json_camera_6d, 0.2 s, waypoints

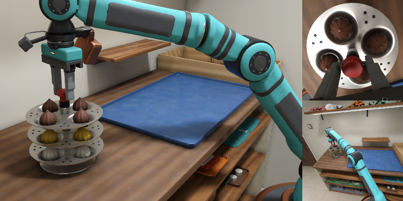R -223 -21 860, -3 93 35, -74 -26 62, 43. Camera 492, 3 -93 -35
{"arm": {"position": [-0.223, -0.021, 0.860], "rotation": [-0.676, 0.240, -0.697, -0.736, -0.262, 0.624], "gripper": 0.043}}

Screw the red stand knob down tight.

{"arm": {"position": [-0.224, -0.021, 0.860], "rotation": [-0.209, 0.339, -0.917, -0.977, -0.102, 0.185], "gripper": 0.043}}
